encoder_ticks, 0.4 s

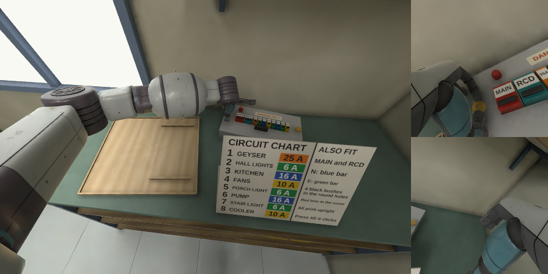R joints 81 112 -42 131 -101 74 -122, 471 -547 409, 0 0 -100, 87 -49 0, 119, tips 21 -14 152, 30 130 154, 6 130 155. L joints 96 23 -89 94 38 -74 74, 778 -74 67, -1 0 -100, -100 7 1, 7, tips 24 -38 133, 31 -76 135, 9 -54 82. Torso joints 470. Base. Head 3 52. Camera 197 4 623, 62 3 -79, 5 -100 0
2969,3322,1575,3539,904,2887,659,119,21,-14,152,30,130,154,6,130,155,3141,2305,1040,3120,2476,1209,2894,7,24,-38,133,31,-76,135,9,-54,82,470,0,0,2048,2081,2637

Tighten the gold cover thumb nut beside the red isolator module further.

2969,3322,1574,3539,904,2886,659,119,21,-14,152,30,130,154,6,130,155,3162,2344,1020,3107,2597,1404,2607,0,27,-59,122,30,-54,122,9,-55,79,470,0,0,2048,2081,2637
